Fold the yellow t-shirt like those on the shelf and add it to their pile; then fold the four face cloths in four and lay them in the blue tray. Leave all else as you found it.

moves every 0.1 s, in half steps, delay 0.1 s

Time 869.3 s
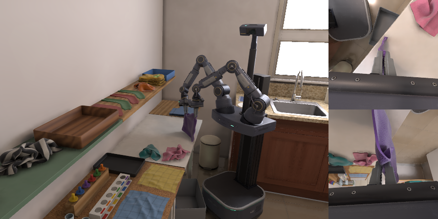C519 R547689754507574433599499510006e583581809 L562679710503600491405500468003e624577704

R457526486 L458526483
R459530485 L461530484e463540500
R461532484 L461532484
R461532484 L461534486
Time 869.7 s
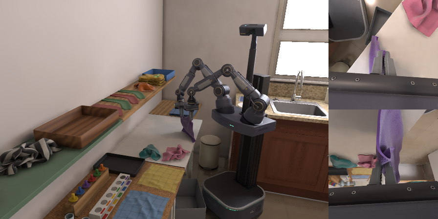C519 R538695751507574433599499510006e575589809 L553685707503600491405500468003e616585704

R461532486 L461532484
R461534486 L461534484
R459536485 L459536485
R458536483 L456538484
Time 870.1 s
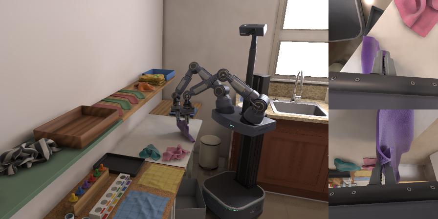C519 R528704748507574433599499510006e567598808 L543694704503600491405500468003e608594701

R456538484 L456540484
R456538484 L458540483
R456540484 L458540483
R461536484 L461536484
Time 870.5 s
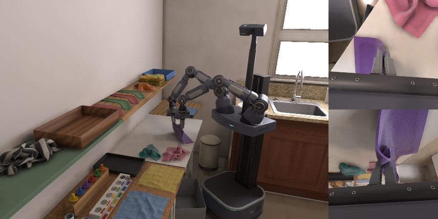C519 R520711745507574433599499510006e560607805 L535701701503600491405500468003e601606698

R476522489 L476524491
R492508497 L492508497
hold
hold
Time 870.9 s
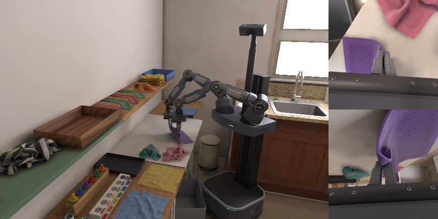C519 R515715743507574433599499510006e557611804 L530705699503600491405500468003e599611697

hold
hold
hold
L504498498e495502489
Le493498473
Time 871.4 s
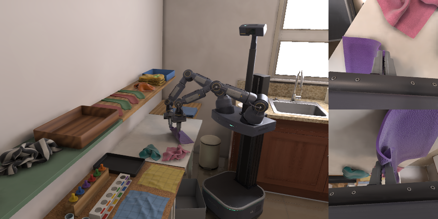C519 R516715743507574433600500510006e557611804 L531705699503600491405500468003e599611696

Le489498459
Le488502457
R502498499 Le489506459
Le489508459
